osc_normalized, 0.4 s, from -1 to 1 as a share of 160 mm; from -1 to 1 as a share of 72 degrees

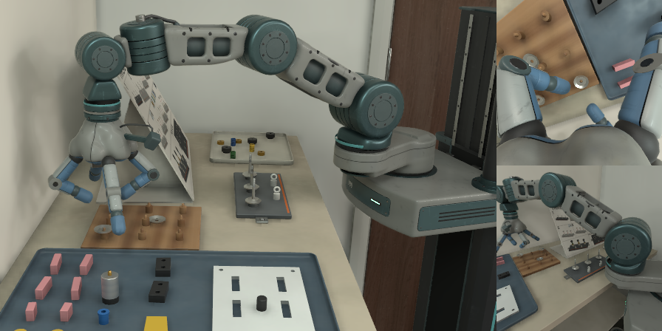R 729 118 71, -1 0 -100, 100 1 -1, 42, tips 0 -31 128, 124 0 138, 0 30 127, -124 0 138. Base. Camera 873 1170 504, -34 -89 -32, -94 34 4

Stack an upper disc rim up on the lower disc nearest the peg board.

[0.016, 0.002, -0.033, -0.002, 0.005, 0.009, 0.47, 0.000, 0.000, 0.000, 0.000, 0.000, 0.000, 0.000, 0.000, 0.000, 0.000, 0.000, 0.000, 0.000, 0.000, 0.000]
